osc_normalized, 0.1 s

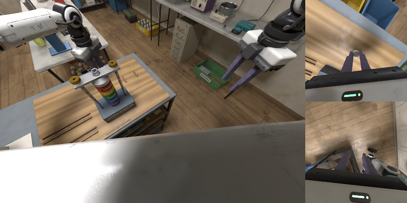R 378 -350 161, 0 0 -100, -100 -8 0, 50. L 584 233 71, 0 0 -100, 93 -37 0, 24. Base. Head -6 60. Camera 136 -7 484, 49 -5 -87, -10 -99 0

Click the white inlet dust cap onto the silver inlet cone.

[0.000, 0.000, 0.000, 0.000, 0.000, 0.000, 0.21, -0.054, -0.022, 0.132, 0.000, 0.000, 0.000, 0.75, 0.000, 0.000, 0.000, 0.000, 0.000]
